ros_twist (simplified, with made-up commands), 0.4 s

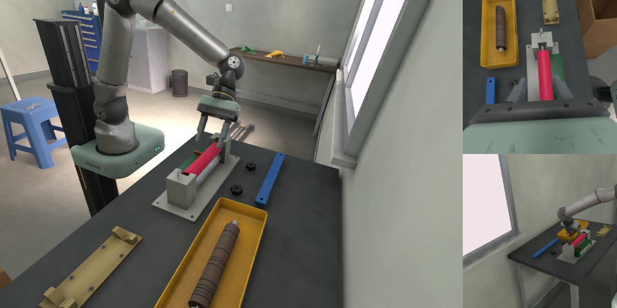R 491 -89 942, 0 -59 -81, -100 0 0, 56. Camera 738 -616 1270, -27 80 -53, 92 37 10

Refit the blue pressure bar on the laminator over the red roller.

twist: {linear: {x: 0.188, y: 0.080, z: 0.033}, angular: {x: -0.17, y: 0.01, z: 0.00}}
gripper: {position: 0.059}
